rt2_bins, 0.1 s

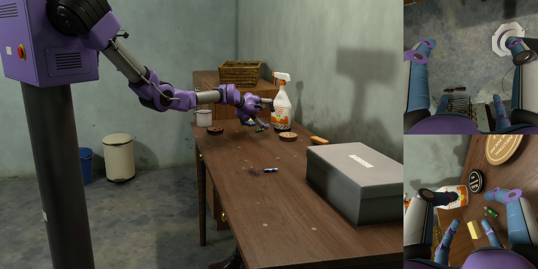R 912 -199 83, 85 -7 -52, -34 68 -65, 89, tips 0 -54 179, 55 0 179, 0 55 179, -55 0 179. L 444 406 326, 0 0 -100, 0 -100 0, 195, tips 0 110 179, 110 0 179, 0 -110 179, -110 0 179. Camera -420 -1214 516, 65 70 -30, 73 -68 -2

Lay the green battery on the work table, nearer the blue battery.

0 126 127 127 130 134 131 169 128 131 128 125 128 128 128 125 128 131 128 128 128 128 128 128 128 128 0 128 128 128 128 128 128 128 128 128 128 128 128
